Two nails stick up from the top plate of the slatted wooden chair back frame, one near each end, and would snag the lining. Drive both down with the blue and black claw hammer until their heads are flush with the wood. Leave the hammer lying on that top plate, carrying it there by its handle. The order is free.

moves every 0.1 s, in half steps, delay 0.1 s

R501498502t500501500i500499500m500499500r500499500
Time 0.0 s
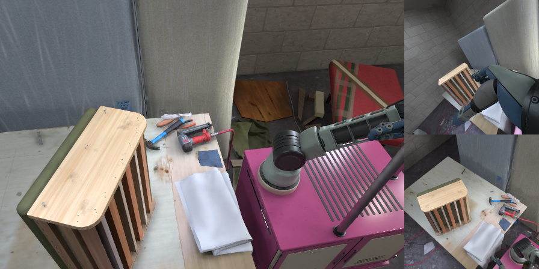C547 R609622355421537452449502586080t513490603i518589604m503590605r489590602l476588586e690666436

R519476493505502509500t500509501i500491501m500491500r500491500l500493504
R547442482508506523500t500511501i500486501m500488500r500488500l500491504
R562422476512506528500t500514501i500486501m500488500r500488500l501491504
R563412474515504525500t500513500i500488500m500488500r500488500l501491503
R559408481516500518500t500505500i500499500m500499500r500494500e470482459
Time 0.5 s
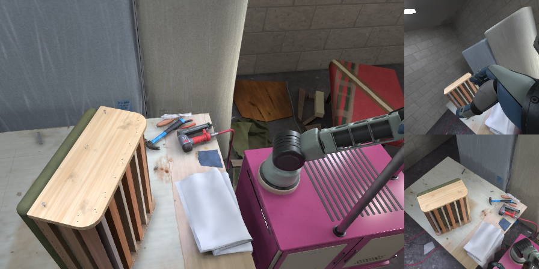C547 R619609351414528457452488587060t513503605i518574606m503577605r490577602l477578590e690668429

R554404491516496514500t501518498i500491499m500495499r500494500l500493501e460468470
R545404512517490508500t500501500i500499500m500498500e457460489
R540408537517486501500t501515498i500491499m500494499e456452515
R529418567515482496500t499495500i500501500m500497500
R517436589514478490500
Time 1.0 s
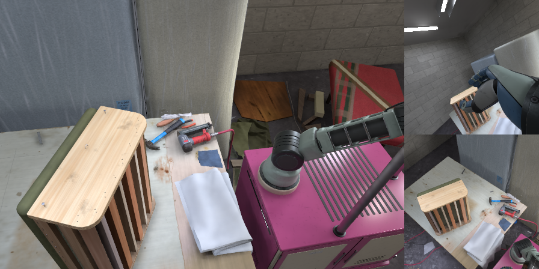C547 R633583354416529455447471580038t513517604i518565605m503570605r490569602l477570592e680659423

R504456603515478485500
R490476611514480484500
R477496608512482482500
R466510605510486483500e488484620
R456522602510490485500e488494618
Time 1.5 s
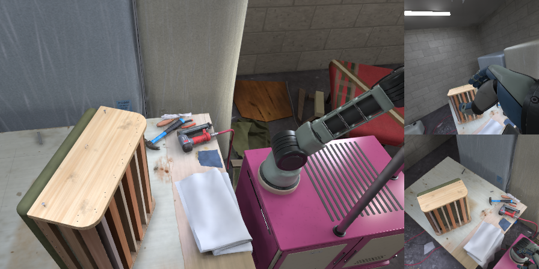C547 R631576382431546444429471564045t512510604i518568605m503569605r490569602l477570592e675650450

R448530596510492485500
R444536589508494485500
R441540583506498486500
R438544580507500488500e492514581
R436546574507500490500
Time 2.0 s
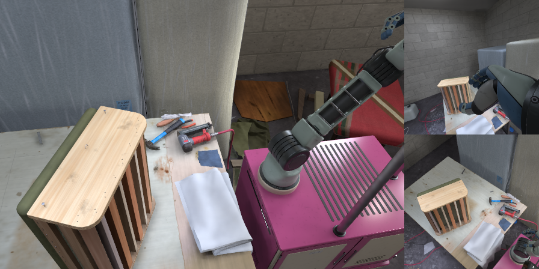C547 R614588409442560445421477557045t512510604i518568605m503569605r490569602l477570592e672651483

R433552573507500488500
R433554565507502488500
R433556563507502490500e491518555
R430556561508502491500e490518553
R430556560508504491500e492518546
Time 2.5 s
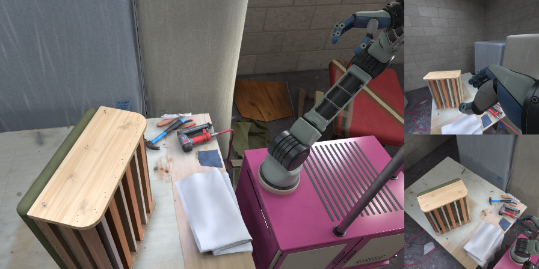C547 R597602426448569449420481556045t512510604i518568605m503569605r490569602l477570592e670656497

R429560558507504490500
R430562555507504490500
R429562556508504491500
R429562556508504491500e490514536
R430564555508504491500e485512535
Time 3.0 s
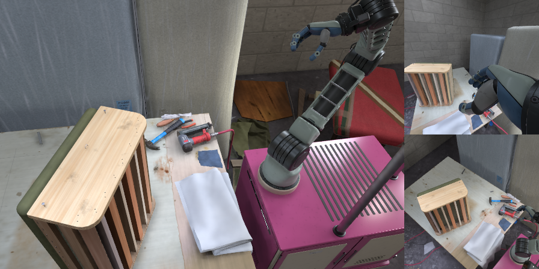C547 R575621444454577457420484558045t512510604i518568605m503569605r490569602l477570592e667661510

R430564553508502491500
R430564553506502492500
R431566551506504492500
R431566551509504493500e487504518
R429568551509504493500e483502521
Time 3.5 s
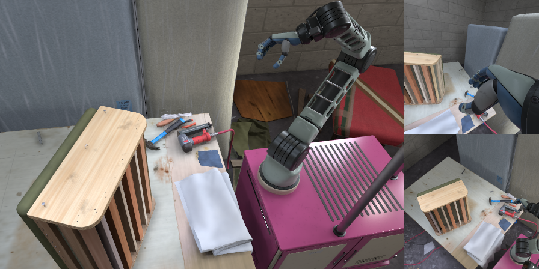C547 R557638458459583462420487559045t512510604i518568605m503569605r490569602l477570592e665664516

R432568553506504492500e484502517
R434568552506502492500e485500513
R433568550509502493500e482498511
R436570552509504495500e482494509
R436570553507504494500e482494509
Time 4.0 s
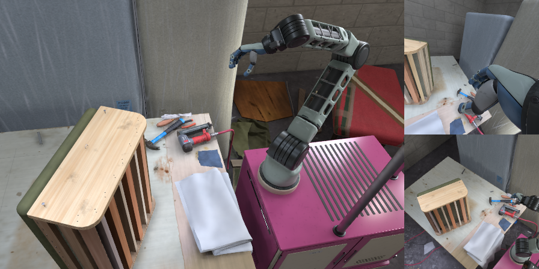C547 R536659474464589470421488560045t512510604i518568605m503569605r490569602l477570592e659663521

R438570553507502494500e479492508
R440572552507502496500e476490505
R440574552507504496500e476486503
R442574552507504494500e471482500
R443576549507502494500e466478497
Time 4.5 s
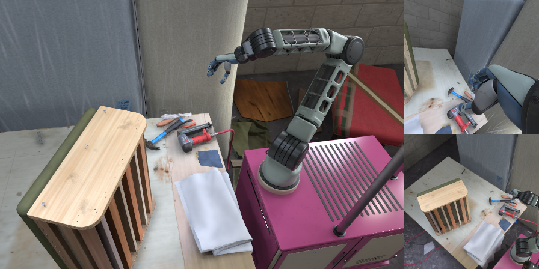C547 R519680489469592476421490561045t512510604i518568605m503569605r490569602l477570592e652660523

R441578550507504496500e463476496
R443580549509504495500e458472491
R447582548509504493500e451468489
R449584548509504493500e446464484
R449584546509504495500e438462480
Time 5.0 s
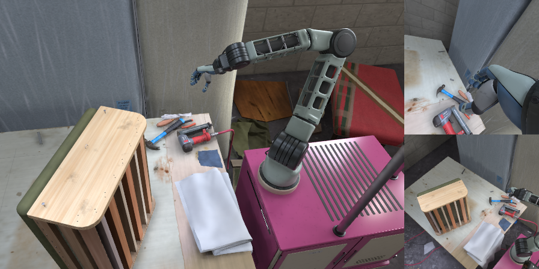C547 R504703503474595483422490562046t512510604i518568605m503569605r490569602l477570592e639652520

R452584545511504495500e429460477
R454586542510504493500e420460473
R454588542510506493500e407462472
R456588542512506492500e398470479
R457590539514504492500e398486498
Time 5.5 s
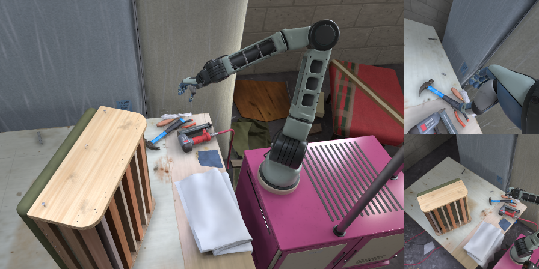C547 R490728516481598493424490564046t512510604i518568605m503569605r490569602l477570592e616642515

R458594537514504492500e397510525
R463594531514506492500e404532550
R465598529516506489500
R470602525516506489500
R476602519516506491500
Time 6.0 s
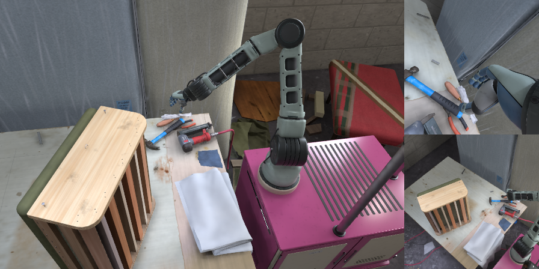C547 R481753525489599506426488566046t512510604i518568605m503569605r490569602l477570592e594649525

R484574511513504494500
R495532504
hold
hold
hold
hold
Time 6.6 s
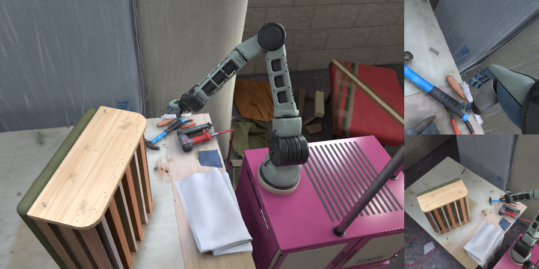C547 R478766527493599513427486567046t512510604i518568605m503569605r490569602l477570592e580660534

hold
R504494499
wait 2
R499500498e493498496
R491520498
R483540499498498501500
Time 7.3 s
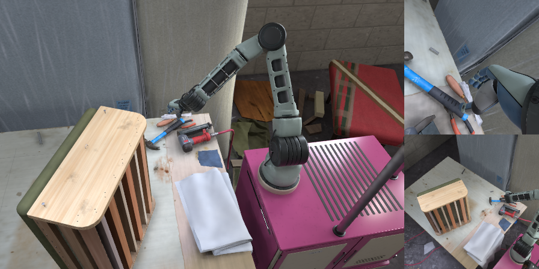C547 R478766527493599513427486567046t512510604i518568605m503569605r490569602l477570592e580659534

R485554498497498503500
R493556498
R499558498e471548529
R499554498e471542523
R501532498e483528515
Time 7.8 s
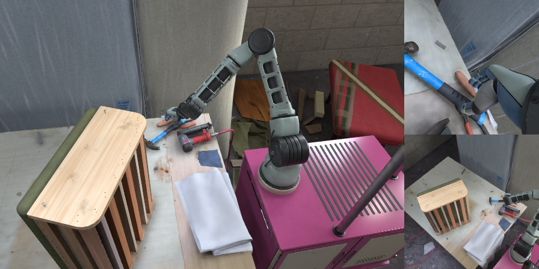C547 R475780527491599511427486566046t512510604i518568605m503569605r490569602l477570592e573672543

R502508499
hold
hold
R502500499
R502504499
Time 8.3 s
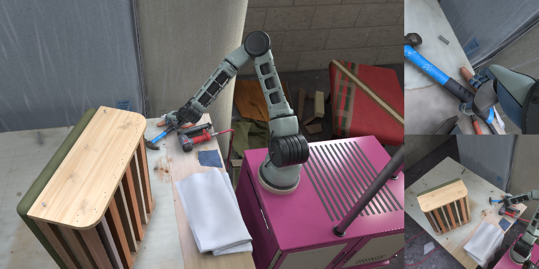C547 R475785527491599511427486566046t512510604i518568605m503569605r490569602l477570592e571675545

R501506498
R501506498
R502506499
R502506499
R501506498
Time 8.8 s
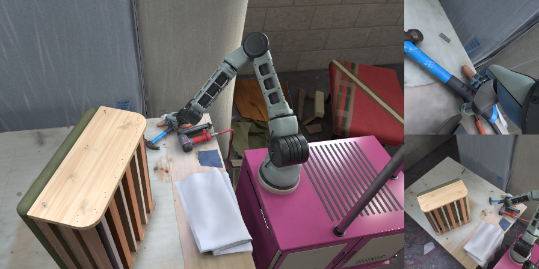C547 R475787527491599511427486566046t512510604i518568605m503569605r490569602l477570592e570677546

R501508498
R502498499
Rt501499501
hold
hold
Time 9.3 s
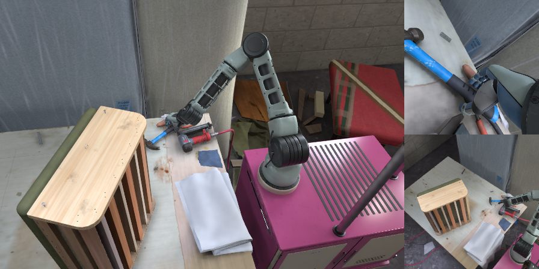C547 R475787527491599511427486566046t512510604i518568605m503569605r490569602l477570592e570678547

Rt501500500
hold
Rt501502500i500497500m500498500r500497500l500497500
Rt501511500i500489500m500490500r500489500l500489500
Rt501512500i500488500m500489500r500488500l500488500
Rt501512500i500489500m500489500r500488500l500489500
Rt500501500i500495500m500496500r500494500l500495500
Rt500496500i500497500m500496500r500496500l500497500
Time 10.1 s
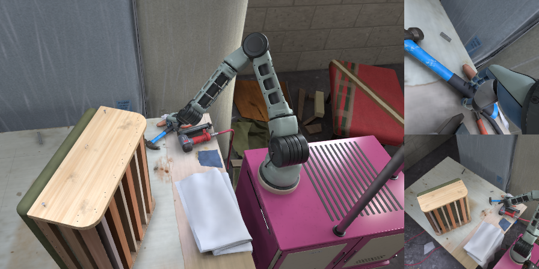C547 R475788527491599511427486566023t513521605i518555605m503557605r489556603l477557592e570678547

Rt501510497i500495498m500498499r500497499l500499500
Rt502527491i499487496m500494498r500495498l500498500
Rt504539482i499481492m500491497r500494498l500498500
Rr501494498l500497499
R500494500t504531484i500483492m500493497l501494499
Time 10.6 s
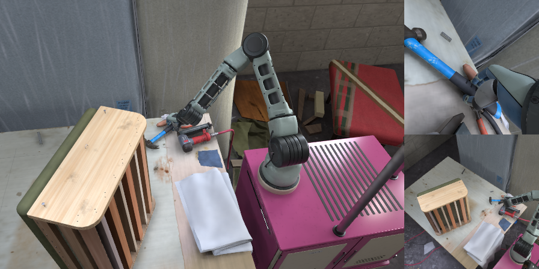C547 R475788527491599511426486566000t514540598i517546603m503548602r490550601l477556592e569678547

R500492500t502513494i500485493m500498499r500498500
R502488499t502510496i501484493m500499500l500497500
R502486499t503515493i502481492m500498500r500499500
R502486499t503517491i501481491m500497500r500498500
Rt502515493i501483492l500498500
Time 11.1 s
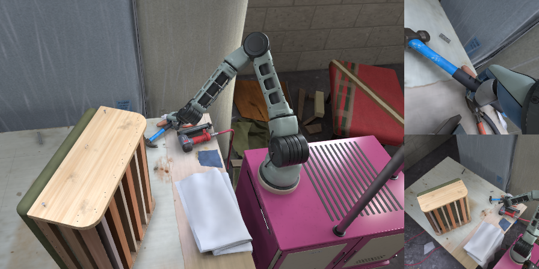C547 R475786527491599511426486566000t513538600i516545603m503545602r490548601l477553591e570677546

R501494498t501508498i500487495m500500501r500500501l500499500
Rm500499501r500499500l500499500
Rt502511496i500485493m500499500l500499500
Rt502507498i503488495m501500500
Rt501505499i502489496
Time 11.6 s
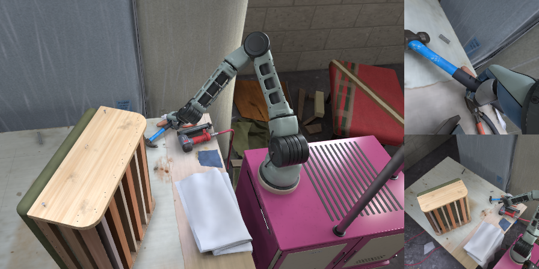C547 R475785527491599511427486566000t512538601i516544604m503544603r490546601l477552591e570677546

Rt501507498i499488495m500499500
Rt501513494i498488494m500498499
Rt502518492i498486493m500497499r500499500l500499500
R501496498t503520489i498484491m500496498
Rt503522488i496483491m500496498r500498499
Rt504523487i496482490m500496498r500498499l500498500
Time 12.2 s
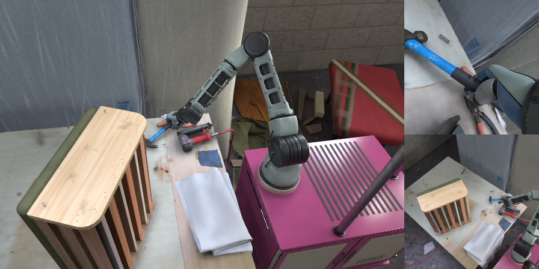C547 R475785527491599511427486567000t513538601i519542604m504543602r490545601l477551591e570677546

Rt504517491i498483491m500497499r500499500
Rt503512495i498485493m500498500r500501501
R500492500504498501500t503508497i498490496m500499500
R499482498518496503500t503507498i499490496l501499500
R499474496529496506500i500490496
R497474497533494507500t503506499m500500501e473486479
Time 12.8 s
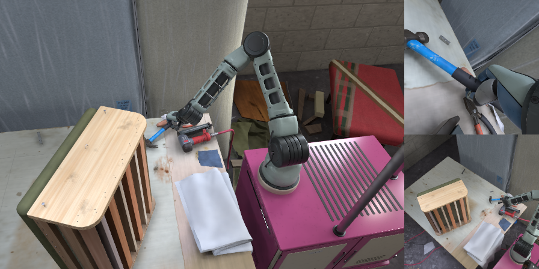C547 R474784527490598517426481564000t512537602i516544604m503542603r490545601l477550591e569676545

R498474494534494509500t502501500i501492497m500502501r500501501e471488479
R500474492534494509500t501499501i500494498m500502501e472494483
R499476490532494510500t501500500e470498483
R500478492532494510500t502502499e468500484
R501478489532494510500t502504499r500499500e467504485
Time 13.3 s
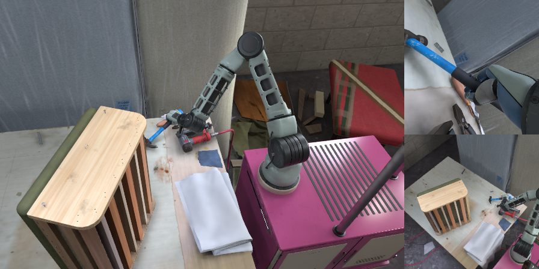C547 R473778527480587545425457551000t512534603i518542604m503544604r490546602l477549591e562673540

R502480487532494512500t503504499i499495498e463508486
R504484486532496512500e459514489
R506486486531496514500e456520490
R506490486527496513500r500499500
R506494490
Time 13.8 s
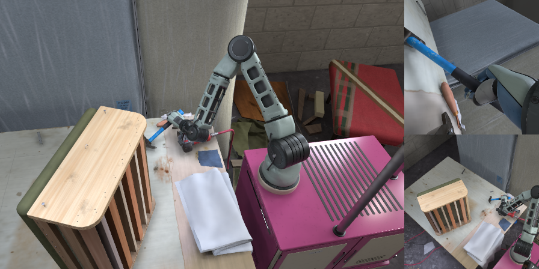C547 R473773524469567567429436531000t512535603i517542605m503544604r490545602l477549591e552676536

Rt502503499
hold
Rr500499500
Rt503510497i499491496m500498499
Rt504522489i499485492m501495497r500497499l500499500
R502494499t506531481i499479488m501492496r501495498
R502488499501498498500i499479487
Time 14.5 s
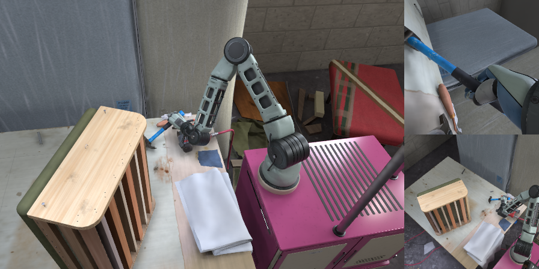C547 R474772523466562571431433526000t512536603i516542604m503543603r490543602l477549591e549677536

R502482499501494496500t507526484i498478487l500499500
R502478499500492494500t507524486
R502474499500492492500l500499500
R501466502499492490500t508524485m500492496l500499500e533454478
R499458502499490490500e539444470
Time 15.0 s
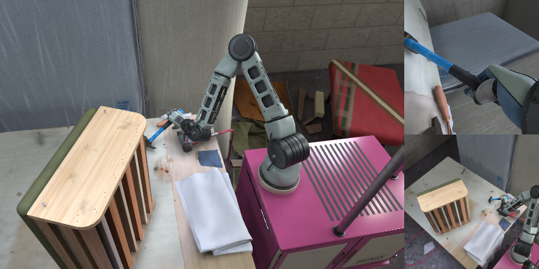C547 R474768523466563569426436522000t511541601i518538603m504543603r491539600l477547591e554671534

R495450504500488485500i498481488l500499500e548436464
R495440505499488482500l500499500e559426452
R493426506496490480500e569416435
R495410505492492479500t507528481i498485491l500499500e577408414
R499394504488496479500e583402389
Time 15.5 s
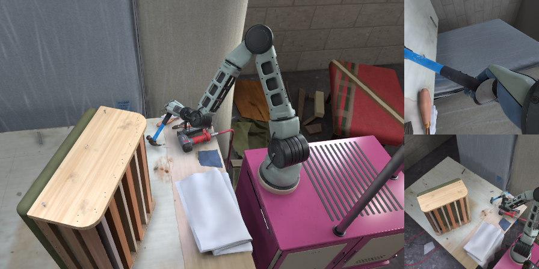C547 R472754525470568566416448515000t511540601i517538603m504543603r491539600l477546592e568653522

R502386499482502482500i498484491l500499500e577410370
R506386490480506487500e566422359
R505388482478506496500l500498500e554438354
R503390472478508504500i498483490e544454354
R500390465480512512500e534466357
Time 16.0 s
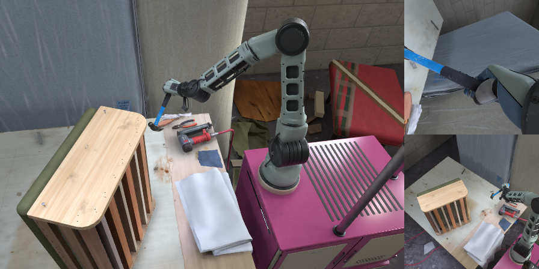C547 R473726524482581557409465522000t511541601i518538604m504543604r491539600l477545592e587631487

R496394457482512518500l501499500e526478366
R493398454483512521500e520488374
R492402448486514525500l501499499e517496383
R490404444489516528500e516502394
R489408439489518528500l500499500e514506404
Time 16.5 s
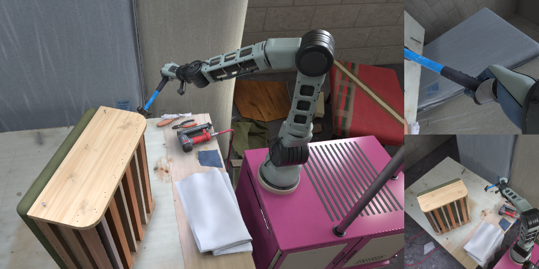C547 R470696510474585547421454539000t511541601i517538604m504543604r491539600l477544591e595626445

R490414434491518527500l500501500e515508421
R488420429491518527500e517510435
R486426423491516527500l500499500e514510448
R487432418491516526500l499500500e513508457
R487436412490516524500e510508464
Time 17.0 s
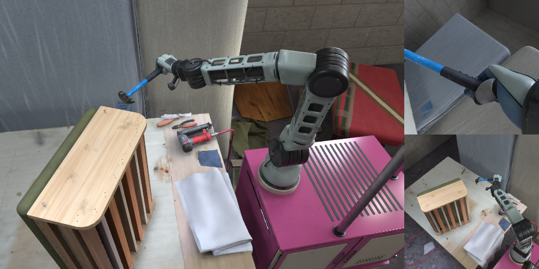C547 R466675491461580546442440555000t510541601i517538604m504543604r491539600l477544591e600628428

R487442410490514522500l501499500e507506473
R488446408489512520500l501499500e504506478
R490452405487510518500e501504483
R490456405485508515500e499504488
R491456403483506513500i498483489e495502491
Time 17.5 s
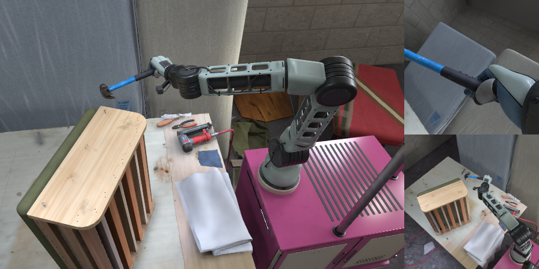C547 R462661465453577544459437567000t510541601i517538604m504543604r491539600l477544591e600629422

R491458403480504510500e495502495
R491460403479500508500e489500499
R491460401476498505500i498484490e488500501
R491464403472494504500e484500502
R489466403471490500500e482500501
